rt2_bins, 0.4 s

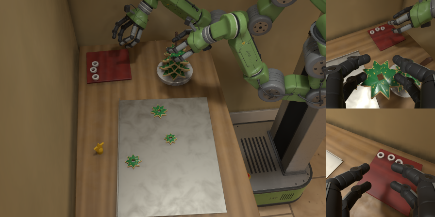R 737 -161 1006, 66 37 -65, 49 -87 -1, 35, tips 18 -26 146, 18 26 146, -18 25 146, -18 -25 146. L 544 22 1106, 66 -38 -65, -49 -87 0, 36, tips 18 27 146, 18 -25 145, -18 -33 147, -18 33 147. Base. Camera 720 1025 2013, -8 -62 -78, -99 12 1

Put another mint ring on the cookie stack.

0 196 128 100 128 127 126 184 128 128 128 128 128 128 128 128 128 128 128 128 120 71 144 128 127 118 182 128 128 128 128 128 128 128 128 128 128 128 128 128 128 128
